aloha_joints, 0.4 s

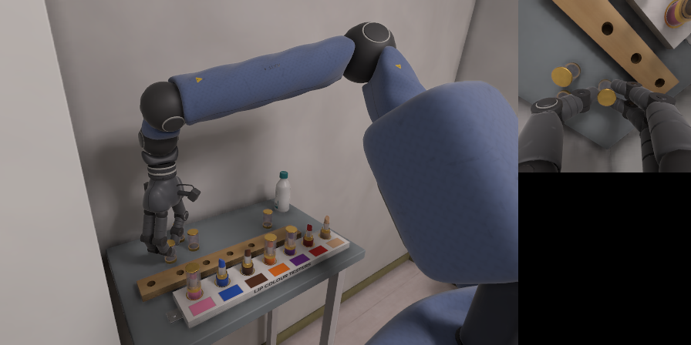R joints 135 2 -105 102 -66 41 55, 589 212 51, 0 0 -100, -74 67 0, 16, tips 0 -20 176, 15 18 178, -15 19 177. Torso joints 317. Base. Camera -24 258 469, 85 -39 -37, -41 -91 2
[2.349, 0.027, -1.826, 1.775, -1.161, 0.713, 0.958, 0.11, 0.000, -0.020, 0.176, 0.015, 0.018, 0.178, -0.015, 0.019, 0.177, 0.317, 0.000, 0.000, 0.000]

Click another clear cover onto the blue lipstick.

[2.367, 0.027, -1.832, 1.769, -1.154, 0.731, 0.955, 0.01, 0.000, -0.001, 0.168, 0.015, 0.003, 0.172, -0.015, 0.005, 0.172, 0.318, 0.000, 0.000, 0.000]
